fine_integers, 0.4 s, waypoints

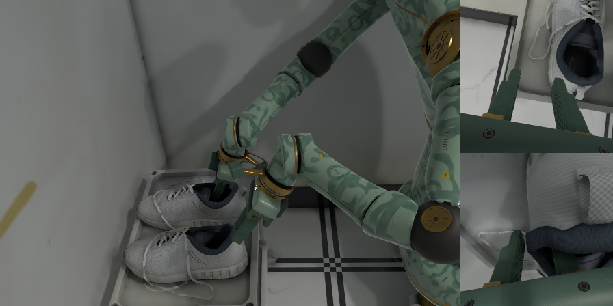R 694 64 459, 40 -10 -91, -2 99 -12, 29. L 605 326 574, 56 10 -82, -1 -99 -13, 36. Camera 486 1030 1292, 13 -80 -59, -99 -9 -11
69379,6371,45905,-648,27295,-1548,2878,60452,32594,57359,-28843,665,-8905,3602

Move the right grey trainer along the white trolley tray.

69419,6373,45817,-649,27295,-1549,0,60456,32596,57358,-28844,669,-8906,3602
